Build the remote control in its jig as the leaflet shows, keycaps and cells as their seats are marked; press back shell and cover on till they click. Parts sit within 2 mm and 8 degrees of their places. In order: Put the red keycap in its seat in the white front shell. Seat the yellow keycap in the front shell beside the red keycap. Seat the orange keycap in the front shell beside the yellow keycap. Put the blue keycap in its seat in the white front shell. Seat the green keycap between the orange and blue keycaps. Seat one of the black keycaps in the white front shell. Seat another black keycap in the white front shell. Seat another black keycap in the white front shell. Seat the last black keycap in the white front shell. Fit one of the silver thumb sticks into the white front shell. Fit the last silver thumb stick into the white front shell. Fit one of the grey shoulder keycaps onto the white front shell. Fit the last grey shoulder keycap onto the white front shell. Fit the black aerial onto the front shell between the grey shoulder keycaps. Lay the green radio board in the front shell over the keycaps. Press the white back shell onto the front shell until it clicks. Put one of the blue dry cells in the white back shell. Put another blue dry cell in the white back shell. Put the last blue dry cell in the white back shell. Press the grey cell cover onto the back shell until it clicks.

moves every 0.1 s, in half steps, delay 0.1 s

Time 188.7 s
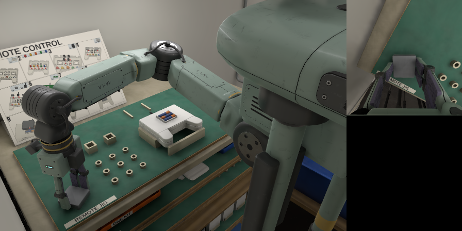C532 R436629367500600500528500596052e491573439

R506470510500496500500
R528466534502486501500
R549468559503476499500
R564472575503470495500
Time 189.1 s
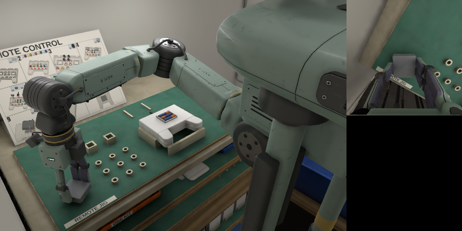C532 R438624370500600500524500597052e494570441

R566476579503468493500
R567478581504466495500
R567478581504466495500e594482536
R567478581504466495500e596482531
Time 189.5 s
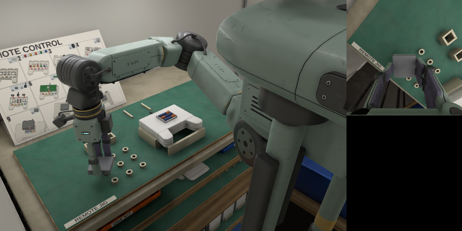C532 R452618387501600503500497600052e512570451

R567476581504466495500e602476523
R568478584504466495500e609478517
R567478581504466495500e605488513
R568478584506466496500e611482505
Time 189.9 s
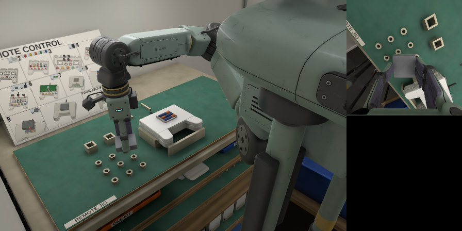C532 R466614404502600506476495597052e534566457

R568478584506466496500e608494501
R567480581506466496500e608494492
R566484580505466498500e609496486
R560492573505470498500e597498482
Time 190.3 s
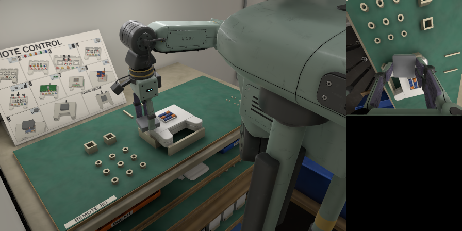C532 R480609422502599510452492587052e557565458

R551502560504476497500e581496479
R535512543504482497500e557498483
R517516524503490499500
R506512510
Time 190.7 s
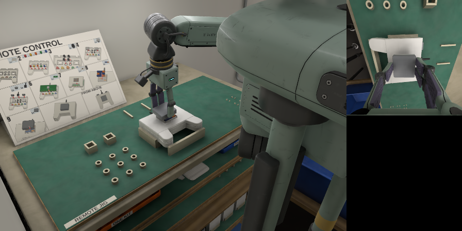C532 R491609435501599513437490577052e575564454

R503504504
hold
hold
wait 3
R500506500500498500500
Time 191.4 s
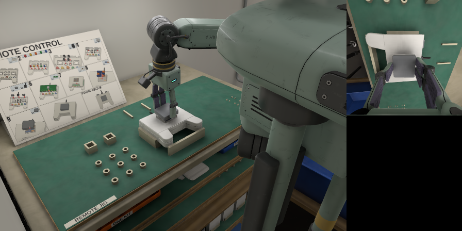C532 R492610436501599514436490576052e577565454

R500510500
R502510501
R501508503
R498506504
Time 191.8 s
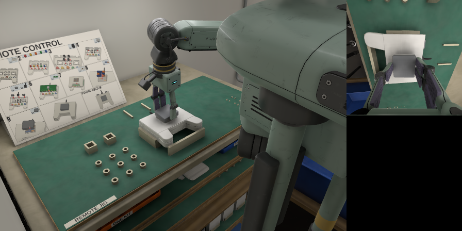C532 R492612437501599514435490575052e577566454

R496502503498500499500
R496502505492502494500
R497504505487502489500
R500504504489500490500
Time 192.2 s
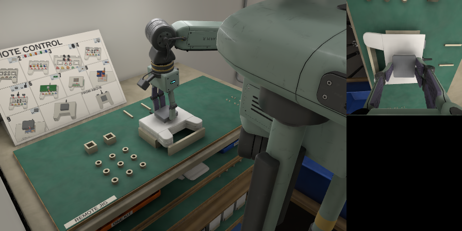C532 R491613437504599510435495576052e576567455

R503502504495500496500
R505502503496500505500e516502494
R505502503493500510500e529504490
R504504502491500509500e529502490
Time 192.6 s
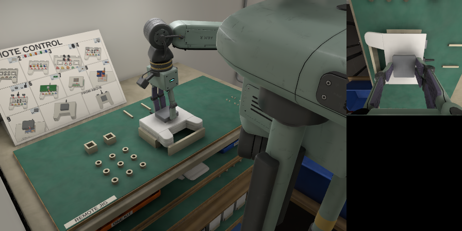C532 R492613438505600504435500576052e575567455

R502504501492500507500e522496491
R500504500
hold
R498502499
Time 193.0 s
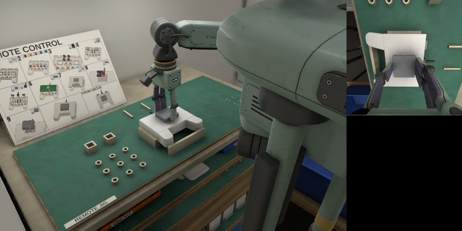C532 R492614438500600500435500576052e580567453

hold
R500500500
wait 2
R500504500
R500508500
R500514500
R500520500
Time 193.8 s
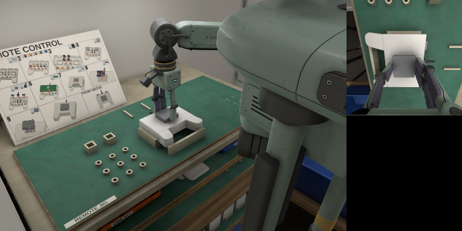C532 R492615438500600500435500576052e580567453

R500526500
R500528500
hold
hold
